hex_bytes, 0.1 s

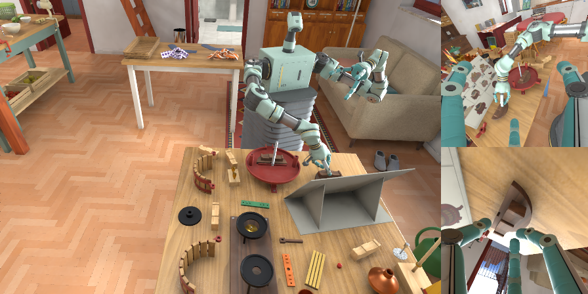R 537 878 1008, 52 85 4, -7 0 100, 33, tips 0 -51 147, 10 6 147, -10 6 147. L 605 537 1218, -79 32 -52, -61 -28 74, 142, tips 0 82 147, 71 -41 147, -71 -41 147. Base. Camera 940, 2 61 79, 100 -3 0

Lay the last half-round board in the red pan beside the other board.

8247F283F8027E7803C3A800800800800800800800800800800800800800800800000800800800800800800800800800800800800
